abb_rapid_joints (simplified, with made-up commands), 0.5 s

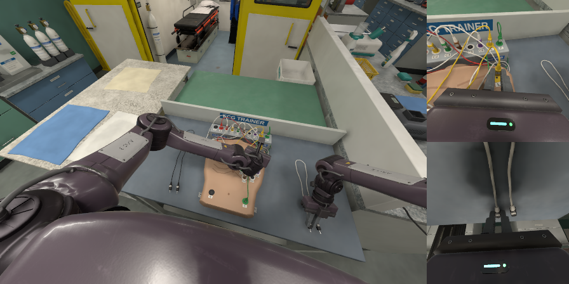R joints 78 46 -127 78 -75 18 -63, 313 -364 18, -57 -4 -82, 6 -100 0, 12. L joints 68 11 -109 85 -9 -57 -71, 565 -107 117, 78 -24 -58, -29 -96 0, 12. Torso joints 815. Base. Camera 126 15 718, 58 16 -80, 26 -97 0
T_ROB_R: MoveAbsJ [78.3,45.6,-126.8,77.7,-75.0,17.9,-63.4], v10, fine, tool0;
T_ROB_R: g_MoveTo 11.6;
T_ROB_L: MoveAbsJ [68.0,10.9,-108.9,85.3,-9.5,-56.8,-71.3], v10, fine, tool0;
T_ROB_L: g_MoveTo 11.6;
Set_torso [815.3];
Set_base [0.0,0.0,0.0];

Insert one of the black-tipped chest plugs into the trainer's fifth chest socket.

T_ROB_R: MoveAbsJ [78.2,45.5,-126.9,77.5,-74.8,17.9,-63.5], v10, fine, tool0;
T_ROB_R: g_MoveTo 0.0;
T_ROB_L: MoveAbsJ [67.2,9.2,-111.8,82.0,-6.4,-55.3,-71.3], v40, fine, tool0;
T_ROB_L: g_MoveTo 0.0;
Set_base [0.2,-0.1,0.0];
